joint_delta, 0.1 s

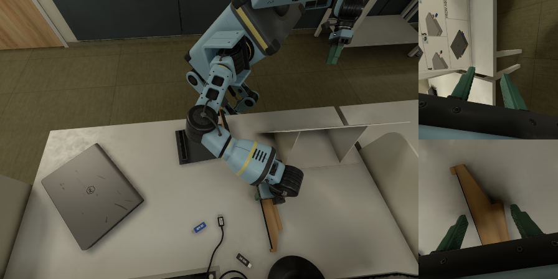R joints 148 82 -118 87 93 -83 56, 467 -583 22, -1 0 -100, 78 62 -1, 75. L joints 124 50 -69 130 93 -67 103, 444 78 183, 23 -60 -77, -27 72 -64, 45. Torso joints 257. Base. Camera 348 -848 774, -24 41 -88, 85 53 2

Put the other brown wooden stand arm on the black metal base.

R486502498502497521501460 B500500500
